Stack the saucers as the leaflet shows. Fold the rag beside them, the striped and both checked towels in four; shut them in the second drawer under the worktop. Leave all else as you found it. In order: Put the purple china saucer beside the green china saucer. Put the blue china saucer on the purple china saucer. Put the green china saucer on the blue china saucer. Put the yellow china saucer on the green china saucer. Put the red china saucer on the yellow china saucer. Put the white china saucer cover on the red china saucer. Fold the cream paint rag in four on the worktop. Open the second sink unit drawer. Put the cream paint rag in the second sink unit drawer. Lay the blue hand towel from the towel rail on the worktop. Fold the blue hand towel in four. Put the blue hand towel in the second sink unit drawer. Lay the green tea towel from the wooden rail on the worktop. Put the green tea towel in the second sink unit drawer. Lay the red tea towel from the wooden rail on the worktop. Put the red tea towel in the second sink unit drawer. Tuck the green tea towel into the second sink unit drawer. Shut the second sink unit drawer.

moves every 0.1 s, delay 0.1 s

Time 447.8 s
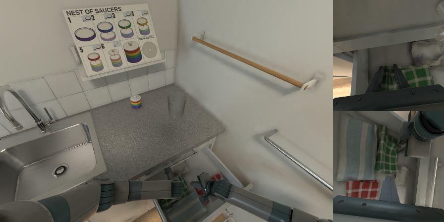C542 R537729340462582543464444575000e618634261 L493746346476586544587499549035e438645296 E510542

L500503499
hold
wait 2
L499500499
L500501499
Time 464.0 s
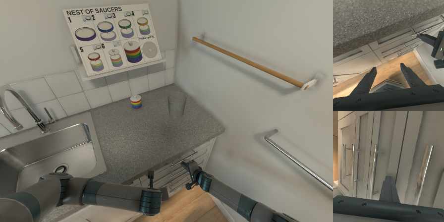C542 R524729374460558571471418550000e593644267 L484702318497591541597493522082e402636297 E510542

R514497475500500501500
R517496469500500501510
R520495465500500501507
R520494464500500500512
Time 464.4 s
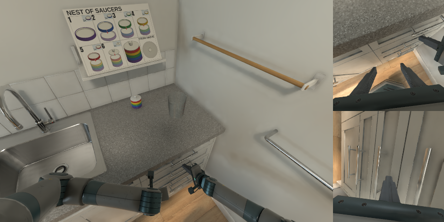C542 R529729366460558571472418550010e600645259 L484702318497591541597493522082e402636297 E510542

R519493464
R519491464499499500528
R519490465
R520489464499500499519
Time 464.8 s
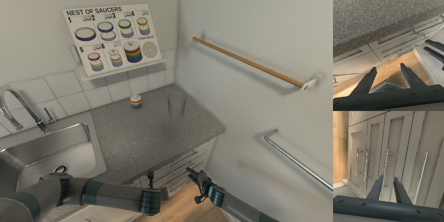C542 R535727355460558571471419551040e610643249 L484702318497591541597493522082e402636297 E510542

R519489464499500499500
R519489465498500499514
R518489468
R516491471499500499507
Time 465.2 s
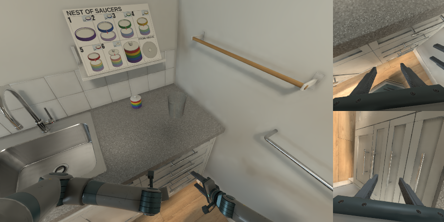C542 R542723343461560570471420552073e619640241 L484702318497591541597494522082e402636297 E510542

R513492476499500499500
R509494481
R505496488
hold
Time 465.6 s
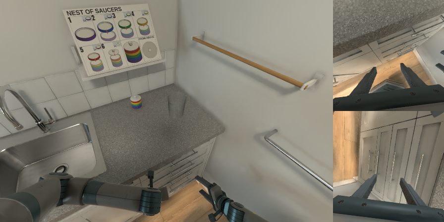C542 R546721336461561569470421553080e624638236 L484702318497591541597494522082e402636298 E510542

hold
R500499499
hold
hold
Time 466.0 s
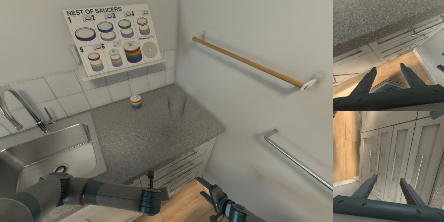C542 R546721335461561569470421553080e624637235 L484702318497591541597494522082e402636297 E510542

hold
hold
hold
hold
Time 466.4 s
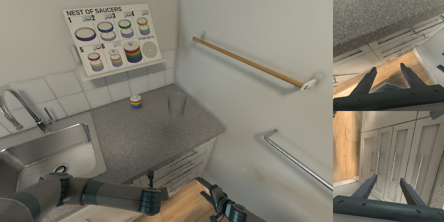C542 R546721335461561569470421553080e624637235 L484702318497591541597494522082e402636297 E510542

hold
hold
hold
hold
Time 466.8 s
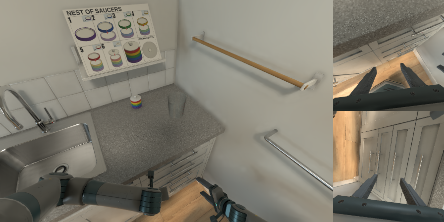C542 R547721335461561569470421553080e624637235 L484702318497591541597494522082e402636297 E510542

done
